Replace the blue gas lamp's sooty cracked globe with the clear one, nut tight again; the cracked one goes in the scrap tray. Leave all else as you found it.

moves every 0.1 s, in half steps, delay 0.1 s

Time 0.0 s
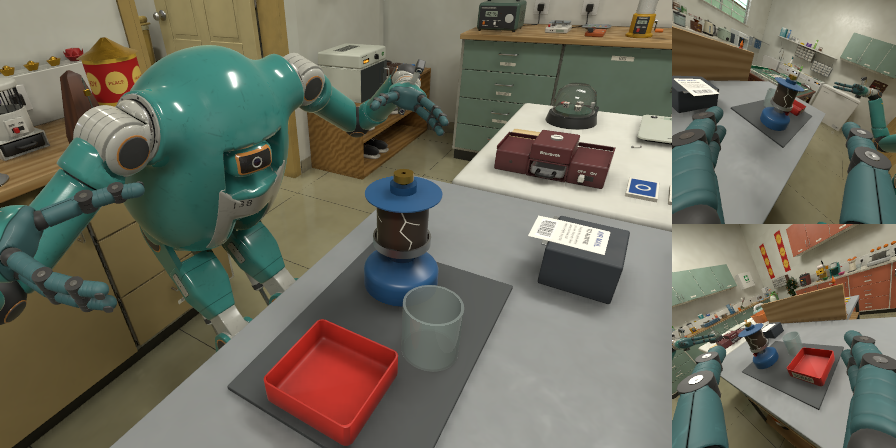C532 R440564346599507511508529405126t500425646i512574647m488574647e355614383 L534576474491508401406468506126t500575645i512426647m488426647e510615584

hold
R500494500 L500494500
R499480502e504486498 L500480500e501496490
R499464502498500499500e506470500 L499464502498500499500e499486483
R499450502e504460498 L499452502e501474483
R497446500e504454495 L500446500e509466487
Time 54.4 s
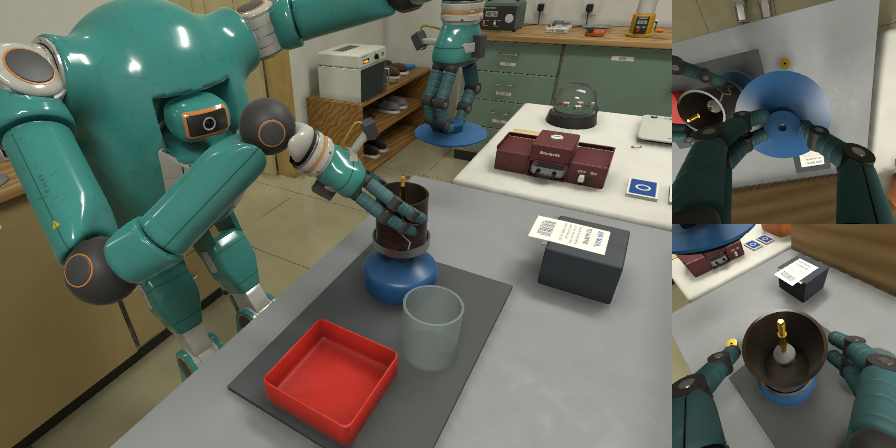C532 R521585397575563521528500404097t500442646i512556647m488556647e418589366 L545561423499600500574501567030t500523645i512476646m488477646e535517496

R500502497t500505500i500495500m500495500
hold
R500502497t500505500i500495500m500495500
Ri500495500m500495500
Rt500502500i500495500m500495500
Rt500502500i500495500m500495500
Rt500503500i500495500m500495500
Rt500504500i500495500m500495500
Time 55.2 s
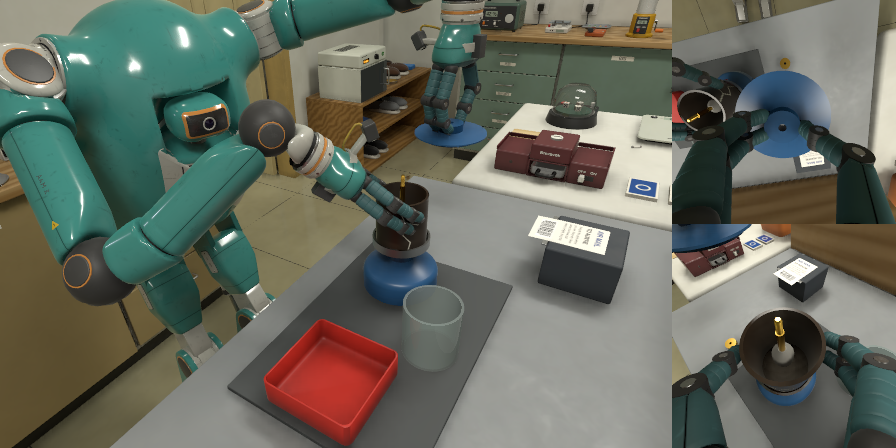C532 R521585397575563521528500404084t500448646i512548647m488549646e418589366 L545561423499600500574501567030t500523645i512476646m488477646e535517496

Rt500504500i500495500m500495500
Rt500504500i500495500m500495500
Rt500499500i500499500m500499500
Rt500505500i500497500m500496500
Rt500511500i500493500m500493500
R500498500t500515499i500490499m500490499
R500488500i500490499
R500476500t500515499i500488499m500488499
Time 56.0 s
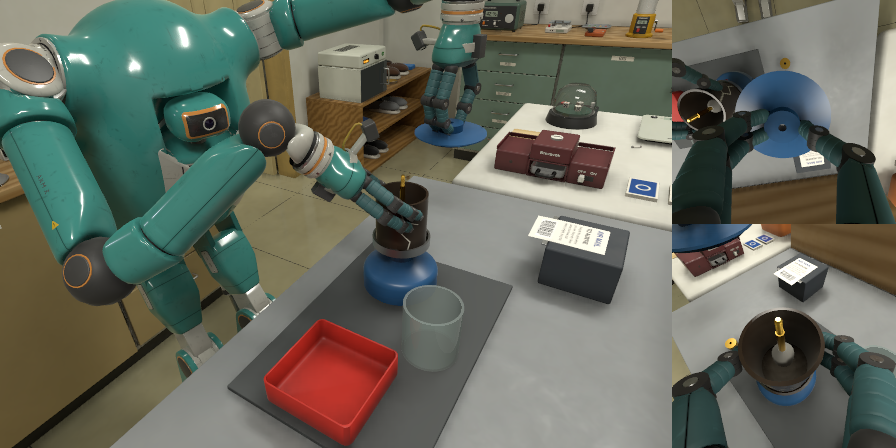C532 R521585397575563521528500404073t500452646i512543647m488543647e418589366 L545561423499600500574501567030t500523645i512476646m488477646e535517496

R500454500
R500436500e528470494
R499416502
R499402502502502501500
R495396493500504500500
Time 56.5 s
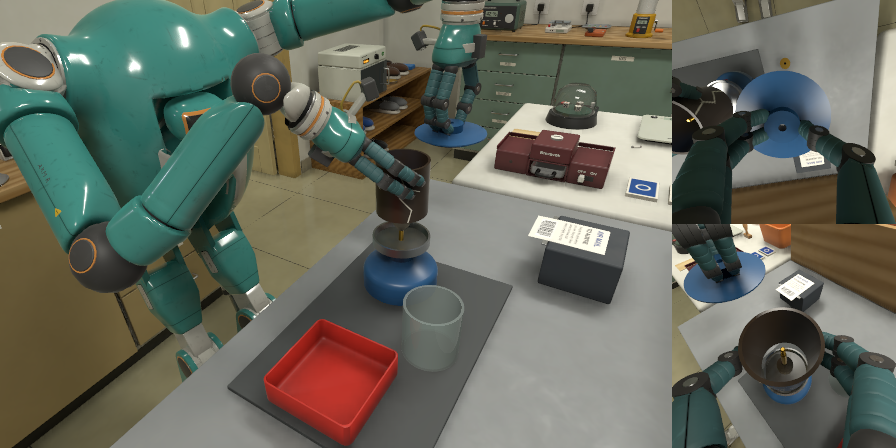C532 R521568397575563521527500404073t500452646i512543647m488543646e423582364 L545561423499600500574501567030t500523645i512476646m488477646e535518496

R488402483500506500500e528442487
R472430458500514500500e505464481 L499500502
R458460434500524500500e477484471
R448488418500528500500e458502466 L500500500
R445500415501530498500e451512469
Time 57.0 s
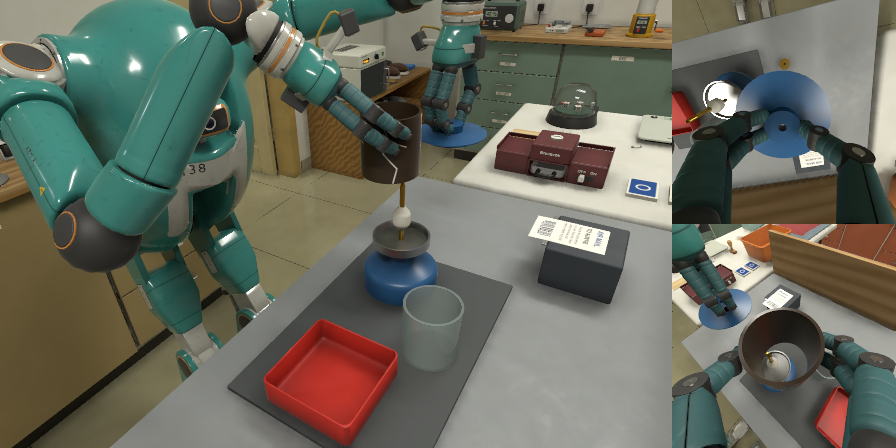C532 R514550385577563510514500401073t500452646i512543647m488543646e427570358 L545561423499600500574501567030t500523645i512476646m488477646e535518496

R446510414500532500500e447516471 Le499494502
R446508414500530500500e446510475
R445506415500530500500e445508477
R445512415500530500500e435500469
R449528419499528502500e425500469
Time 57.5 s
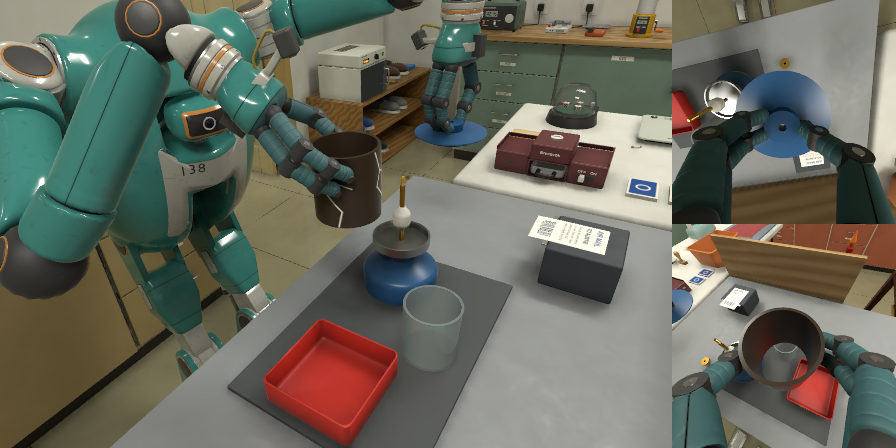C532 R499552362577563489485500401073t500452646i512543647m488543646e412573351 L545561423499600499574501567030t500523645i512476646m488477646e534516496

R456544427499526502500e425516482
R465568447500520500500e435538502 Lt500480493i500519494
R479588465500514500500e440554514
R489600481e446558523
R495602493e452556528
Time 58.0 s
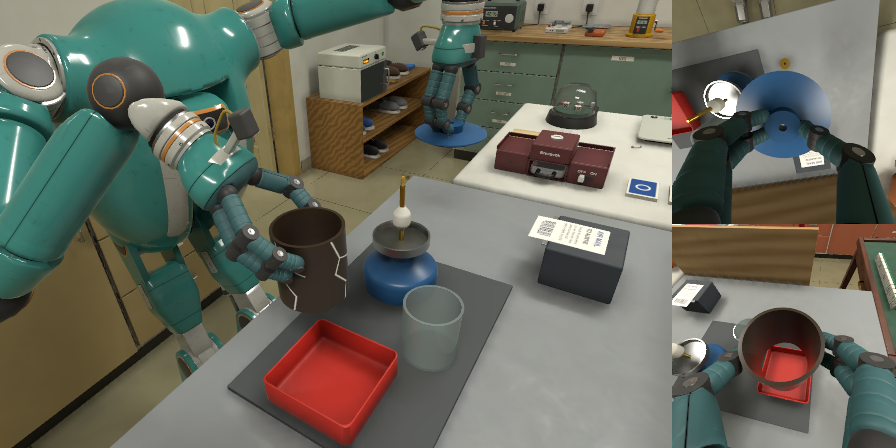C532 R490567346573563475467500405073t500452646i512543647m488543646e394580348 L545562423499600500574501567030t500523645i512476646m488477646e534517496

R498596499e458550531
R500586500e466542530
R500564500
R499540502
R499518502
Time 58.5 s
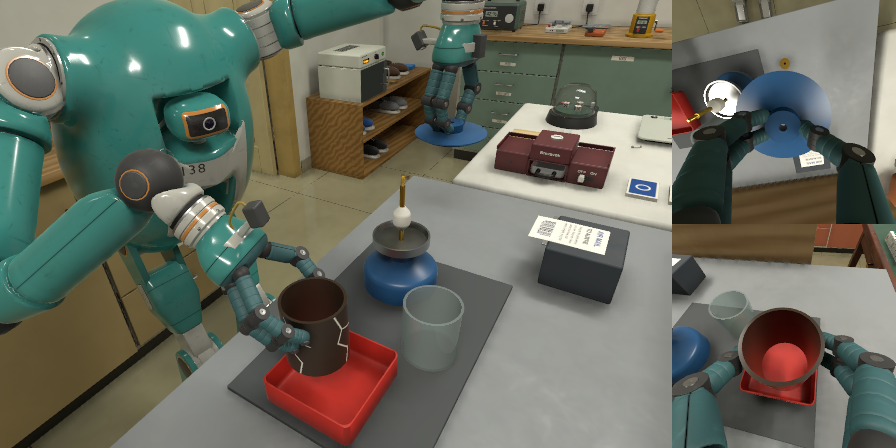C532 R490591346573563475467500406073t500452646i512543647m488543646e383592356 L545561423499600500574501567030t500524645i512477646m488478646e534517496

hold
R500498500
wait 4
R500498500
hold
R500498500
hold
hold
R501508498
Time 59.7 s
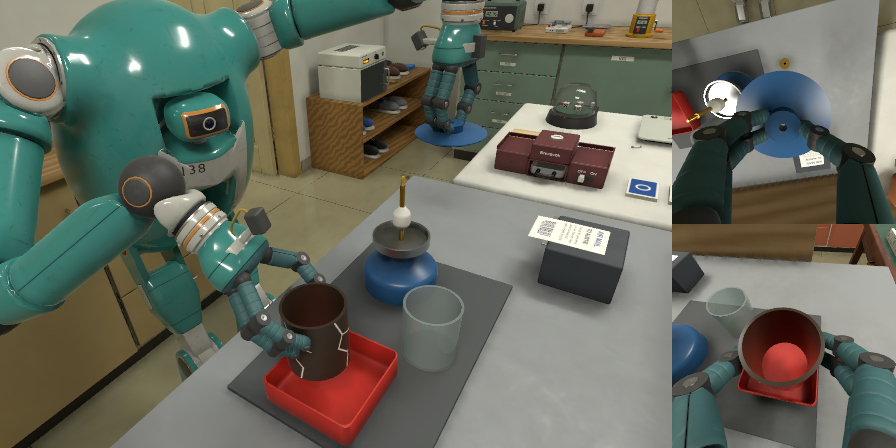C532 R490593346573563475467500406073t500452646i512543647m488543646e382593356 L545561423499600500574501567030t500524645i512477646m488478646e534517496

R502522494
R502542494
R502552497
R500548500
R500532500
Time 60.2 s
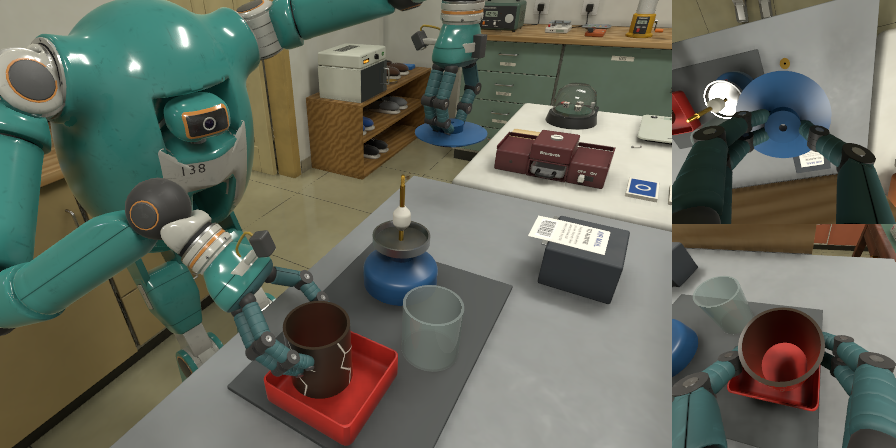C532 R490601345573563475467500406073t500452646i512543647m488543646e380596358 L545561423499600500574501567030t500524645i512477646m488478646e534517496

R500522500
R500516500
hold
hold
hold
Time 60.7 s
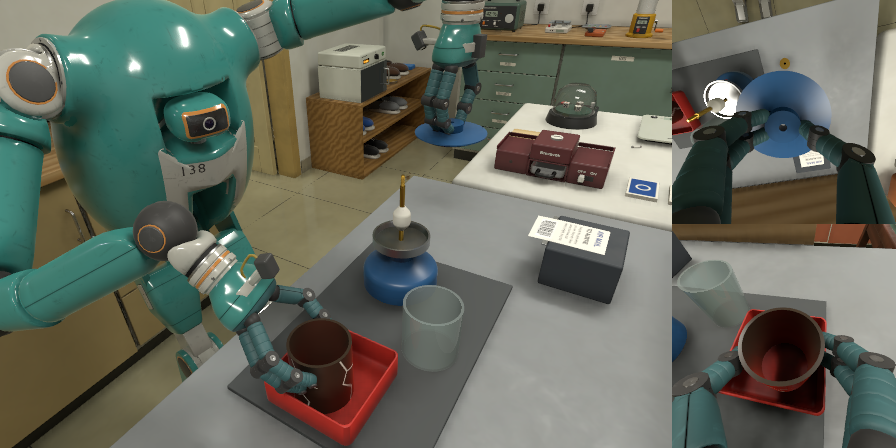C532 R491607345573563475467500406073t500452646i512543647m488543646e378598360 L545561423499600500574501567030t500524645i512477646m488478646e534516496

Rt500507500i500494500m500494500
Rt500501500i500500501m500500501
R500498500t500498500i500502500m500502500
R500496500t500497500i500503500m500503500
R500488500t500496500i500503500m500503500
R500474500t500493500i500509500m500509500
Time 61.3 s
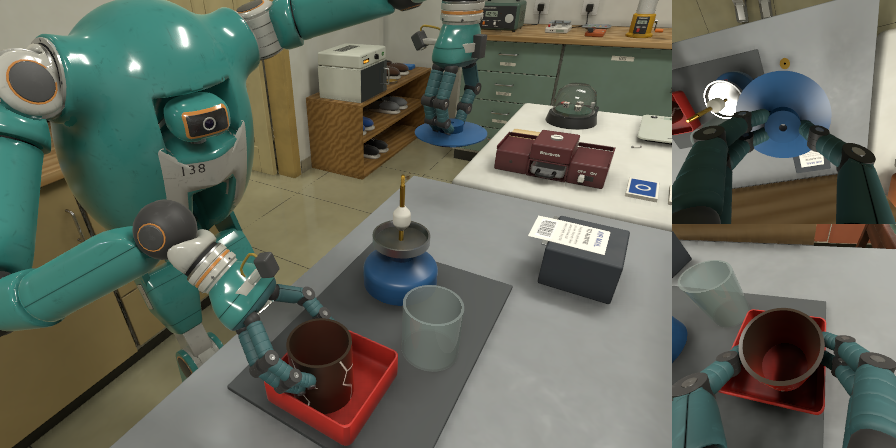C532 R490606345573563475467500406078t500450646i512545647m488545647e378598360 L545561423499600500574501567030t500524645i512477646m488478646e534517496

R500454500t500490500i500513500m500513500
R505438504t500493500e528482484
R532448515500498500500
R560468527498496499500
R578490534498494499500
